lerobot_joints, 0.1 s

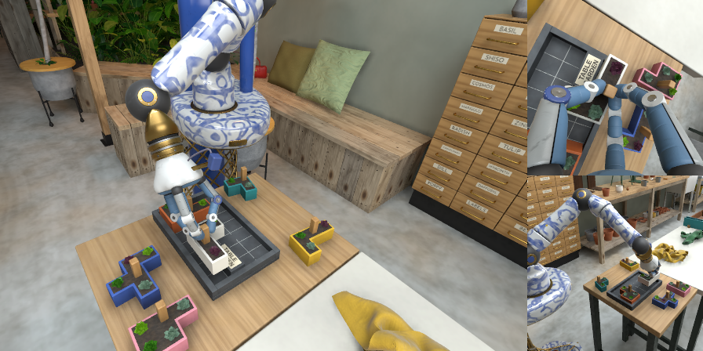R joints -14 54 -56 100 94 60 -14, 628 -150 114, 53 21 -82, 32 -95 -3, 6, tips 0 -21 145, 5 3 146, -5 3 146. Torso joints 540. Base. Camera 1034 -193 522, -76 31 -57, 34 94 5
{"j1.pos": -13.7, "j2.pos": 54.0, "j3.pos": -55.9, "j4.pos": 100.1, "j5.pos": 93.8, "j6.pos": 60.4, "j7.pos": -13.8, "grip.pos": 4, "thumb_x.pos": 0.0, "thumb_y.pos": -21.5, "thumb_z.pos": 145.5, "index_x.pos": 5.2, "index_y.pos": 2.6, "index_z.pos": 145.6, "middle_x.pos": -4.9, "middle_y.pos": 2.5, "middle_z.pos": 146.2, "t1.pos": 539.9, "forward.pos": 0.0, "left.pos": 0.0, "turn_left.pos": 0.0}

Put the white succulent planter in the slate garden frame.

{"j1.pos": -13.5, "j2.pos": 54.1, "j3.pos": -55.7, "j4.pos": 99.7, "j5.pos": 93.6, "j6.pos": 60.6, "j7.pos": -14.5, "grip.pos": 13, "thumb_x.pos": 0.0, "thumb_y.pos": -0.4, "thumb_z.pos": 134.0, "index_x.pos": -21.3, "index_y.pos": -12.3, "index_z.pos": 122.2, "middle_x.pos": 22.8, "middle_y.pos": -13.3, "middle_z.pos": 121.6, "t1.pos": 540.0, "forward.pos": 0.2, "left.pos": 0.1, "turn_left.pos": 0.0}
